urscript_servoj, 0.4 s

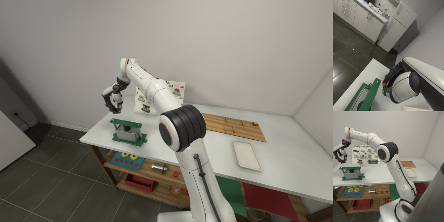R joints -29 30 58 4 77 -69, 627 434 206, -1 -1 -100, 32 95 -1, 5, tips 22 53 176, 34 78 178, 9 81 178, -14 61 79, -31 60 72. Torso joints 403. Base. Camera 29 154 625, 81 -4 -59, -5 -100 0
servoj([-0.5045, 0.5304, 1.0088, 0.0756, 1.3522, -1.2100])
rq_move(245)
set_thumb([0.022, 0.053, 0.176])
set_index([0.034, 0.078, 0.178])
set_middle([0.009, 0.081, 0.178])
set_ring([-0.014, 0.061, 0.079])
set_little([-0.031, 0.060, 0.072])
set_torso([0.403])
set_base([0.000, 0.000, 0.0000])

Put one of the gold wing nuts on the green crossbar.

servoj([-0.5285, 0.5763, 0.9785, 0.0963, 1.3374, -1.2247])
rq_move(255)
set_thumb([0.023, 0.064, 0.172])
set_index([0.033, 0.072, 0.176])
set_middle([0.009, 0.075, 0.175])
set_ring([-0.015, 0.060, 0.080])
set_little([-0.030, 0.060, 0.072])
set_base([0.000, 0.000, 0.0003])
